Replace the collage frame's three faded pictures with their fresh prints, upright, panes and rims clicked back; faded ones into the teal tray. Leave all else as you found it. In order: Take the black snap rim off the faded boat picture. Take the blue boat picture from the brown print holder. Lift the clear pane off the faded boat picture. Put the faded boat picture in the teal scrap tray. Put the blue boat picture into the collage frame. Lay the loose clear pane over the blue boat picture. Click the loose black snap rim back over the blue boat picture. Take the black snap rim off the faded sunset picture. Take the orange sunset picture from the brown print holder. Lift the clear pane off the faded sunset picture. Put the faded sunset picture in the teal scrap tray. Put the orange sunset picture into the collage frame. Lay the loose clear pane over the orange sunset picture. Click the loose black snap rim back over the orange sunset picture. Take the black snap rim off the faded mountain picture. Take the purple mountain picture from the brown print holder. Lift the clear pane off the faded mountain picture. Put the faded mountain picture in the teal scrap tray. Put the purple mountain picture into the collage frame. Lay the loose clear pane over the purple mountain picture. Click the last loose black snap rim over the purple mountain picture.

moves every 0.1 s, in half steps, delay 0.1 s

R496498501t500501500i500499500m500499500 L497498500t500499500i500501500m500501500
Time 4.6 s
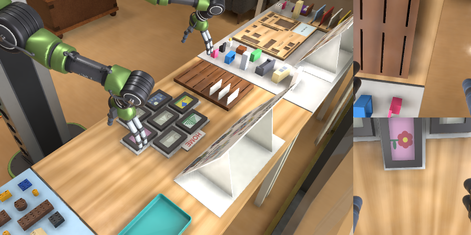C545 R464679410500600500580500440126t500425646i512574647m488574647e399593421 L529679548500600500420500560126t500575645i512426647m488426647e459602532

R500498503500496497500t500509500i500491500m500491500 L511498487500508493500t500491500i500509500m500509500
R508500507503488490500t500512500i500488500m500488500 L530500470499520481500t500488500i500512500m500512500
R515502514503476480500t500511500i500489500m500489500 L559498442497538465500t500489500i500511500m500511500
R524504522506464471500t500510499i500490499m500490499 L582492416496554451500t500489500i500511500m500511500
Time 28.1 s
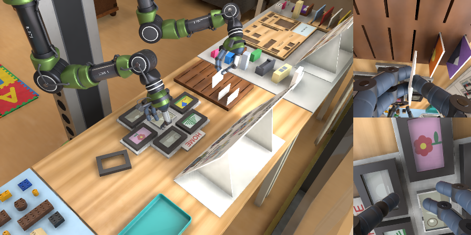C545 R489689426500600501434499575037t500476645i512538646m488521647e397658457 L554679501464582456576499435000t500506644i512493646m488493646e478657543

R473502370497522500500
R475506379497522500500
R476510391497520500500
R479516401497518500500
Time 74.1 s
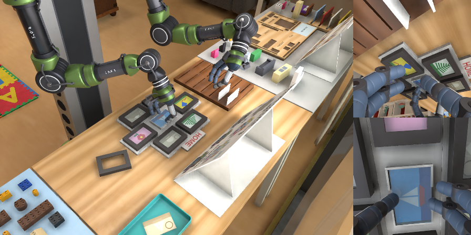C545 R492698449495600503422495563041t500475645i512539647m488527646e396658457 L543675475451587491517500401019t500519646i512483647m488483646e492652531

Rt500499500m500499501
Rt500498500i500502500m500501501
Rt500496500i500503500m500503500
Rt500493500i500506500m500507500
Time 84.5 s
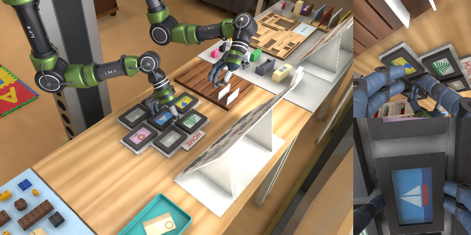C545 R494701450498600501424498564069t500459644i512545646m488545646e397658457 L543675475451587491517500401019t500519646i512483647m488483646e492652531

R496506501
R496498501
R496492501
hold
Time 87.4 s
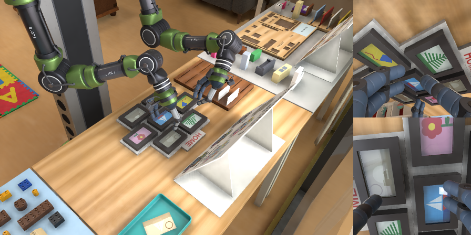C545 R496691432498600501424498564078t500452645i512547646m488547646e401658456 L524686457451587492517500401019t500519646i512483647m488483646e481655530

R505502414 L431516444
R503502438 L449508458
R502500459 L466506475
L483502488
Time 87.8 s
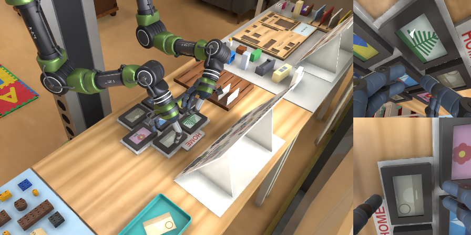C545 R497692420499600501423499564078t500452645i512547646m488547646e403658455 L515688449451587492517500401019t500519646i512483647m488483646e478656530

hold
hold
hold
R498514501 L503514500
R497532502 L507528502
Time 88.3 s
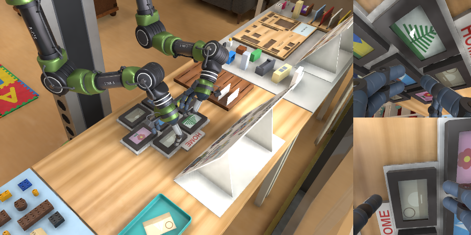C545 R497692419500600501424499564078t500452645i512547646m488547646e404658454 L515689449451587491517500401019t500519646i512483647m488483646e477656530

R497546502 L504540502
R497552502 L500542503
R498544501 L494536499
R498534501 L490526500
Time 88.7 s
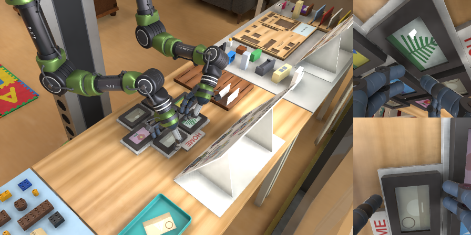C545 R497700419499600501424499564077t500452645i512546646m488546646e402658455 L515695449450586491517500401019t500519646i512483647m488483646e477656530

L493516500
R497516502i500501501
R497516502m500501501
hold
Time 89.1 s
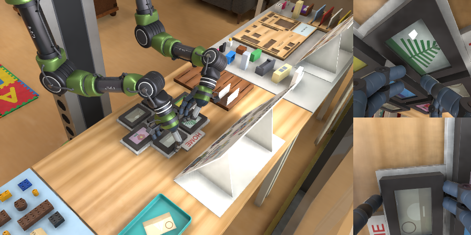C545 R497700419499600501423498564076t500452645i512546646m488546646e403658454 L515696449451587491517500401019t500519646i512483645m488483646e477656530

hold
Ri500501501m500501501 Li500499502
Rt500504500i500500501m500500501
Rt500505500 Li500498502
Rt500505500m500499500
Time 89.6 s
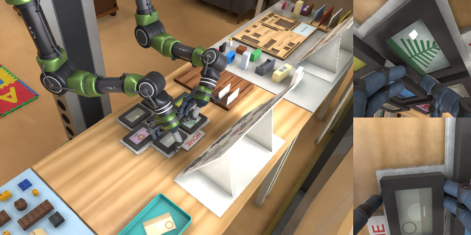C545 R497701419498600502423497564075t500454646i512546646m488546646e404658454 L515696449451587492517500401019t500519646i512483646m488483646e477656530

Rt500505500 Li500498503
Rt500507499i500494500m500494500
Rt500524496i500481499m500481499
Rt500538489i500468495m500468495
Rt500542485i500465493m500465493 Li500497502
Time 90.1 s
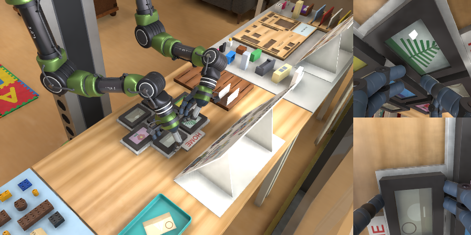C545 R497701419498600502423498564069t500458645i512545646m488545646e403658454 L515696449451587492517500401019t500519646i512483646m488483646e477656530

Rt500543485i500463493m500463493
Ri500463492
hold
R494504502
R494498502
R495494504
R495488504 Li500497503
R495484504
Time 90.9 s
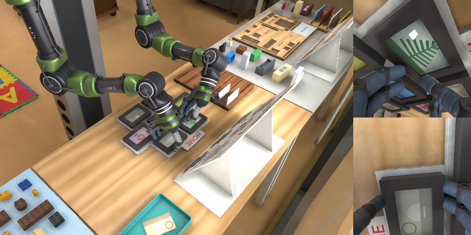C545 R497701419499600502423498564069t500458645i512545646m488544646e403658455 L515696449451587492517500402019t500519646i512482646m488483646e477656530

R497478502
R497478502 Li500497502
R498472501
R498464501
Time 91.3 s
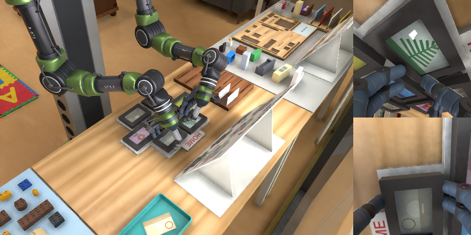C545 R497698419499600501424499564069t500459645i512545646m488544646e402658455 L515696449451587492517500401019t500519646i512483647m488483646e477656530

R500460500
R500468500 Li500496502
hold
hold
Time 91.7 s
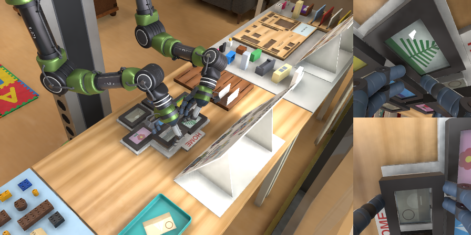C545 R497693419500600501424499564069t500459645i512545646m488545646e403658454 L515696449451587492517500401019t500519646i512483647m488483646e477656530

hold
hold
R485496494500504500500 L496498501
R470494487500510500500 L494486502i500496502
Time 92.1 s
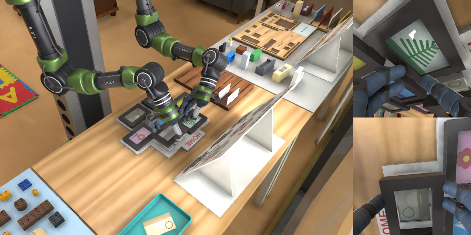C545 R497692419500600501424499565069t500459645i512545646m488545646e403658454 L515696449451587492517500401019t500519646i512483647m488483646e477656530

R442490476500518500500 L496462501
R419488465500524500500 L499440506
R395486456501530502500 L517426522498492501500i500502499
R379486448503534500500 L536426545500482503500i500503498
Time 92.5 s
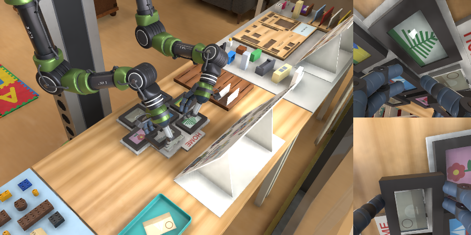C545 R486690414500600501432499573069t500459645i512545646m488545646e397658456 L515689449451587491518500402021t500519646i512479648m488483646e477656530

R372488446503538500500 L562444573498470504500
R373492447501538502500 L582462593498462504500
R381498451501536502500 L594482607498458504500
R390504452501532502500 L599492613499456506500
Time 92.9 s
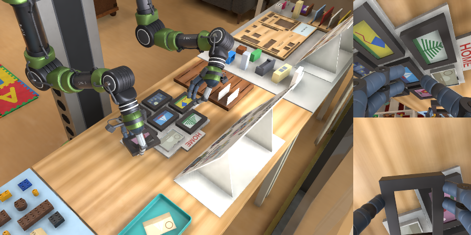C545 R467689405500600503448498585069t500459645i512545646m488545646e387658462 L526681462452585481536499407019t500519646i512482647m488483646e477656535

R401510457501530502500 L599498616499456506500
R410516460501526502500 L599500616498454504500
R423526467500522503500 L598500614498454504500
R436536475498518501500 L595502611498456504500
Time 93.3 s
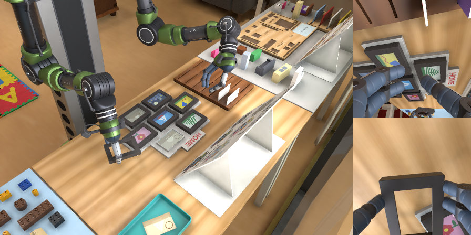C545 R452691398500600504461496592069t500459645i512545646m488545646e382657468 L542681480455583468558499418019t500519646i512482647m488483646e478657539

R458546484498512501500 L587502600498460504500
R476550491 L576502585498466504500
R489546496 L556502565500474503500
R494540499 L540500547501482502500
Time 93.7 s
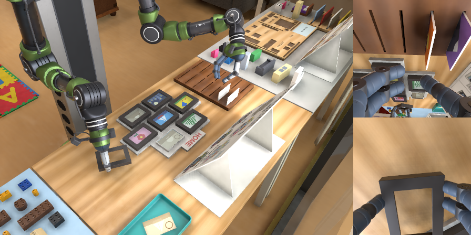C545 R447699396500600504466497594069t500459645i512545646m488545646e381656471 L555681494461582458573500431019t500519646i512482647m488483646e481656542

R496532501 L523500528
R497522500 L511498514500494500500
R498514501
hold
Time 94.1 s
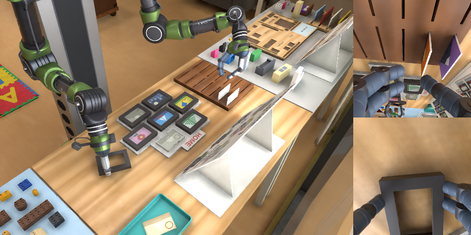C545 R447703396500600503466497594069t500459645i512545646m488545646e380656471 L558681497462582456576500435019t500519646i512482647m488483646e482656542

R498502501
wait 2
Rt500523496i500481498m500481498
Rt500499500i500500501m500500501
Rt500499500i500501500m500501500
Rt500498500i500502500m500502500
Rt500497500i500503500m500503500
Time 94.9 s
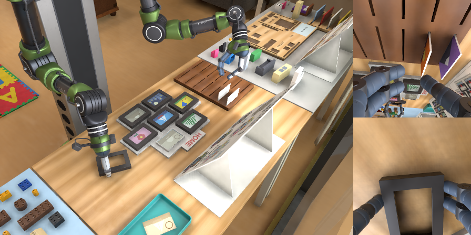C545 R447703396500600503466497594075t500456645i512547646m488547647e380656471 L558681497462582456576500435019t500519646i512482647m488483646e482656542

Ri500503500m500503500
hold
Rt500497500i500499500m500499500
R498496501 L505504496
R498492501t500498501 L514512489502500499500
R498484501 L521528484
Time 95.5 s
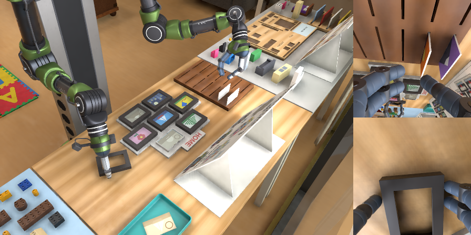C545 R447703396500600503466497594080t500451645i512548647m488548647e380656471 L558682497462582456576500435019t500519646i512482647m488483646e483656542

R498474501 L524544482
R501460502 L518554484502500499500
R504444502 L511552492
R527438512500494500500 L505544496
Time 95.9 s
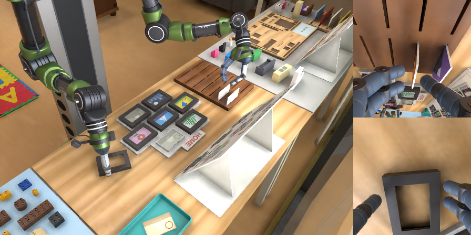C545 R447698396500600503466497594080t500451646i512548647m488548647e380656471 L562689494462582457576501435019t500519646i512482647m488483646e485655541

R560442530500482500500 L500534500
R596456548500472500500 L498524501
R620470560500466500500
R632484566499462498500
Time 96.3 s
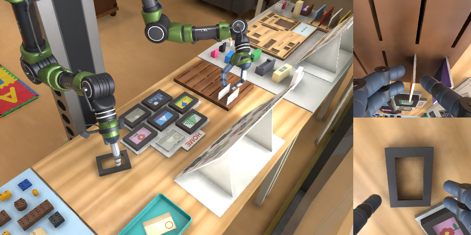C545 R459690402499600503455497589080t500451646i512548647m488548647e384657465 L562694494463582457576501435019t500519646i512482647m488483646e484655541

R637492570499462498500
R637502570499462498500
R637508570500462500500
R629512566500464500500
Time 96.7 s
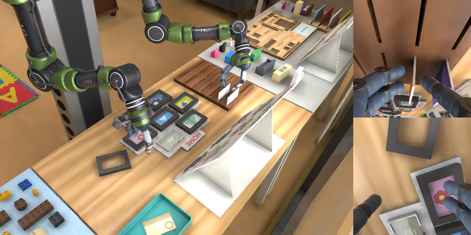C545 R481690413499600501438498578080t500451646i512548647m488548647e394658457 L562694494463582457576500435019t500519646i512482647m488483646e484655541

R616514558499466498500
R593512548500472497500
R569508536500480497500 L497498500
R542506523502488499500
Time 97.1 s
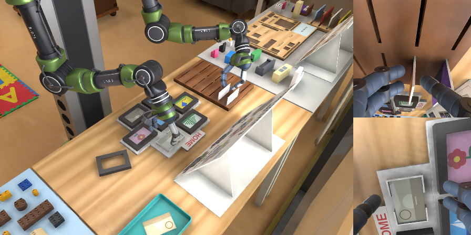C545 R497692421498600501426498567080t500451646i512548647m488548647e404658455 L562694494463582457576500435019t500519646i512482647m488483646e484655541

R521502512
hold
hold
hold
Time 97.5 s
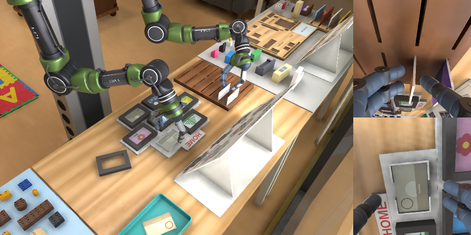C545 R500692423498600501424498565080t500451646i512548647m488548647e406657454 L562694494463582457576500435019t500519646i512482647m488483646e484655541

hold
R497512500499498498500t500505500i500495500m500495500 Lt500495500i500505500m500505500
R497522500
R497530500i500495500m500495500 Lt500494500i500505500m500505500
R498530501t500505500i500495500m500495500 Lt500494500i500505500m500505500
R498526501i500497500m500497500 Lt500494500i500505500m500505500
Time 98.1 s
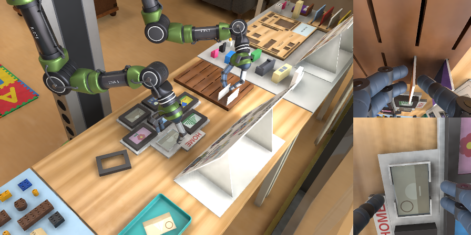C545 R500695423499600501423499564070t500456646i512543647m488543647e405657455 L562694494463582457576500435009t500514646i512487647m488488647e484655541

R498520501t500517498i500487499m500487499 Lt500494500i500505500m500505500
Rt500506500i500495500m500495500 Lt500494500i500505500m500505500
Rt500499500i500499500m500499500 Lt500499500i500505500m500501500
Ri500504500m500504500 Lt500486492i500511495m500511495
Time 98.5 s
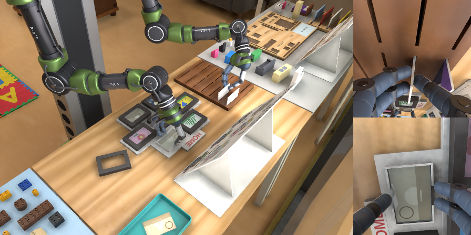C545 R500698423499600500423499564051t500467645i512535646m488535646e404658455 L562694494463582457576500435000t500509646i512492647m488491647e484655541

R497500500 Lt500473482i500521488m500522488
Ri500502500m500502500 Lt500464472i500528481m500530481
Rt500499500 Lt500466474i500528482
Rt500510500m500491500
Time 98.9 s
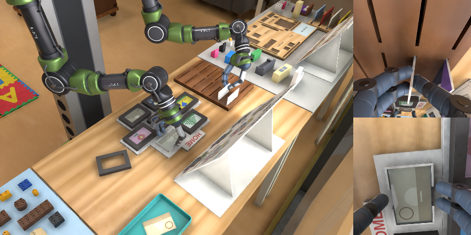C545 R500699423499600500423499564061t500461645i512539646m488538646e404658455 L562694494463582457576500435000t500506644i512493646m488492646e484655541

Rt500516500m500483500 Lt500467476m500530482
Rt500514500
hold
Rt500506500m500493500
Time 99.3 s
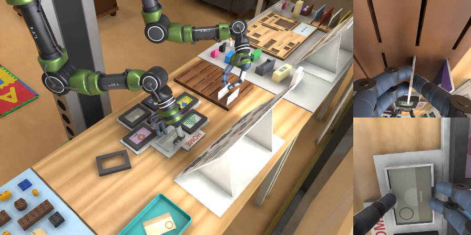C545 R500698423499600500424499564042t500474646i512539646m488526647e404658455 L562694494463582457576501435000t500506644i512493646m488492646e484655541

Rt500507499m500489498
Rt500509498m500484497
Rt500511497m500480495
Rt500513496m500476493
Rt500514495m500474491
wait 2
R499496498 L500492500
R499490498 L500486500
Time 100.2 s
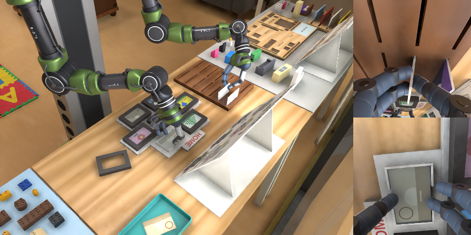C545 R500698423499600501423499564041t500474646i512539646m488526648e404658455 L562694494463582457576501435000t500506644i512493646m488492646e484655541

R500480500 L500476500
R498470497 L497468500
R489460486500506500500 L497456500
R478456467500512500500 L497448500
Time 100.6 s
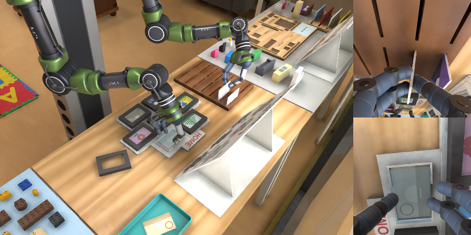C545 R500695422499600501424499565041t500474646i512539646m488526648e405657454 L562690494463582457576500435000t500506644i512493646m488492646e485655541

R462462439500520500500 L497442500
R449472411499528498500 L497440500t500468477m500530481
R441486397499534498500 L497442500
R438494394499534498500 L497450500
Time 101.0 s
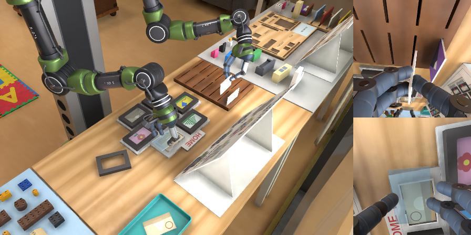C545 R493690411500600501433499574041t500474646i512539646m488526648e404658453 L562681494463582457576500435000t500506644i512493646m488493646e486655541

R442502401499532498500 L497464500
R445508409498530501500
R454520425498526501500
R463532437498520501500
